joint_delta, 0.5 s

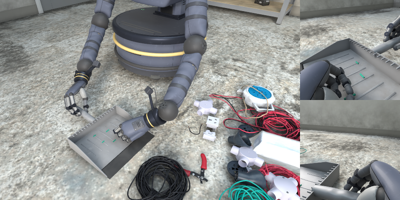R joints 30 0 -45 50 18 -6 44, 636 80 52, 25 63 -73, 94 1 33, 18, tips 15 29 125, 21 64 126, 4 61 125, -12 58 122, -28 60 109. L joints 24 21 -6 43 -93 53 129, 585 254 5, 0 -59 -81, -96 23 -17, 0, tips 17 -38 106, 20 -52 108, 6 -44 65, -10 -42 57, -21 -41 52. Torso joints 40. Camera 973 707 628, -62 -49 -62, -63 78 1

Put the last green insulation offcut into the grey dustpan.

R499499502499498501499485t500516495i500489497m500496498r500497498l500500500 L500501500500500500501506t500507500i498491500m500500507r500503505l500501503
